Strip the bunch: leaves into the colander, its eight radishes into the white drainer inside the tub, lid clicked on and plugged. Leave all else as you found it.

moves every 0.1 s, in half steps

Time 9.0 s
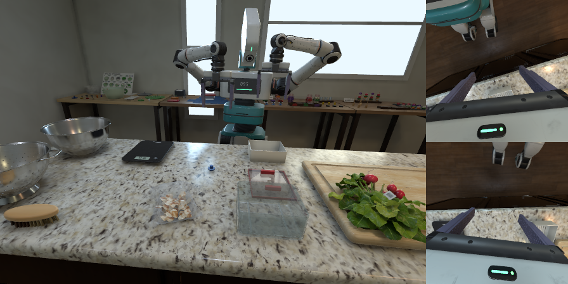C522 R507559492500600500596500473128e457502548 L578548506500600500596500474128e651491520

hold
B505500500
B517500500
B532500500
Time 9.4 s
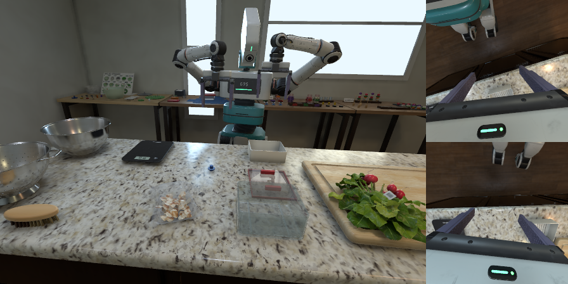C522 R506558488500600500596500473128e456502545 L577548502500600500596500474128e651491517

B545500500
B553500500
B554500500
B549500500
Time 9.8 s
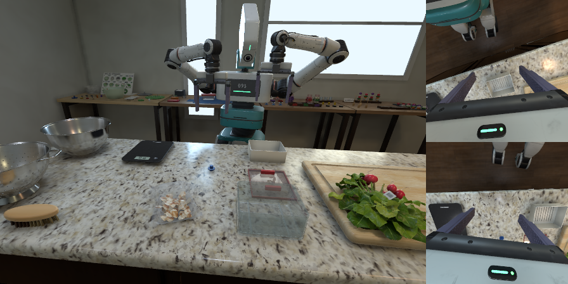C522 R499559465500600500596500473128e450502524 L571548479500600500596500474128e645491496

B539500500
B526500500
hold
hold
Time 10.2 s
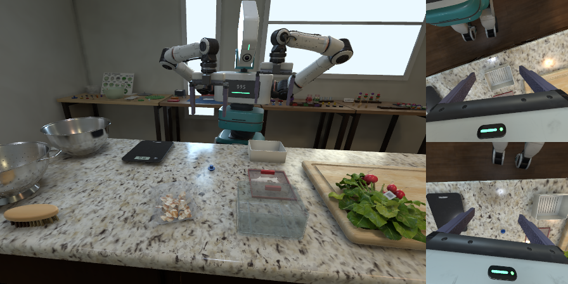C522 R497559456500600501596500473128e447502511 L568548469500600501596500474128e641491484

hold
hold
hold
hold
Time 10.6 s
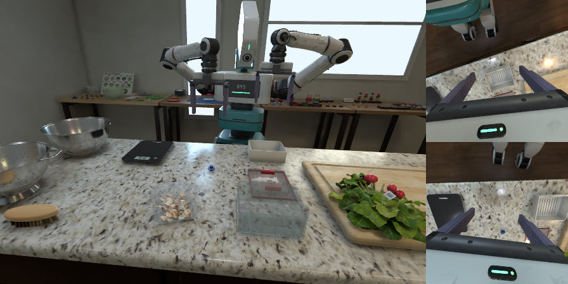C522 R497559457500600500596500473128e447502512 L569548470500600500596500474128e642491485

hold
L512504483496504503460
L527508461491508505460
L547514433487512510460
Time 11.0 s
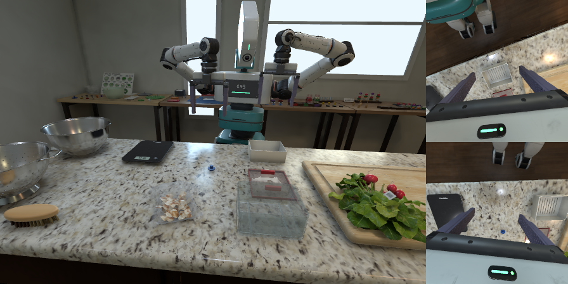C522 R497559457500600500596500473128e447502512 L573549464497600496595502469128e645494485

L560518411480516514500
L569520398476518515500e576568522
L574520392474520517460e571570529
L574520390474520517460e566574533
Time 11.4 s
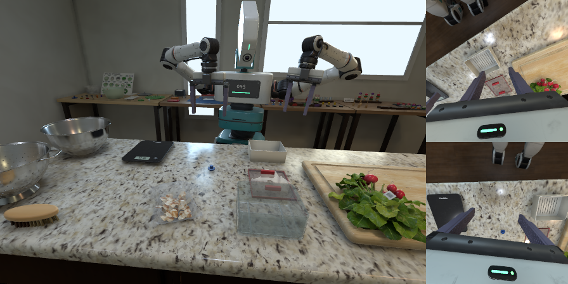C522 R497559457500600500596500473128e447502512 L588554442482596481589508455057e661509489

L575520388474520517467e553568531
L575520388474520517500
L574518390472520517500
L574518390472520517500
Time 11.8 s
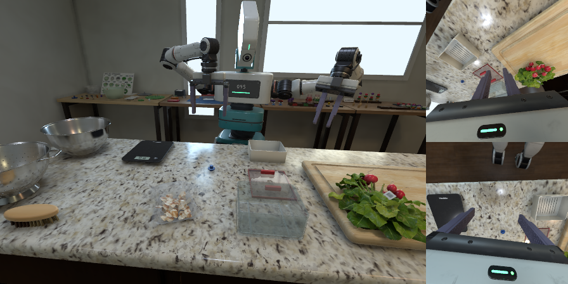C522 R497559457500600500596500473128e447502512 L604558418465588467579509440034e671523495

L574516390474518517500
L574516392474518517500
L572516392474520517500
L570518396474520517500
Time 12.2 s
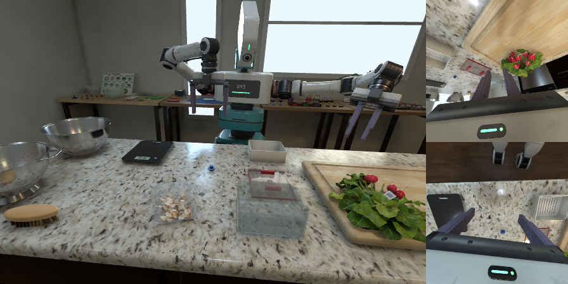C522 R497559457500600500596500473128e447502512 L621562394448575459568507427034e672529495

L563522401474518515500e473500458
L545544413476514513500
L525570429480510512500
L508572453487506506500
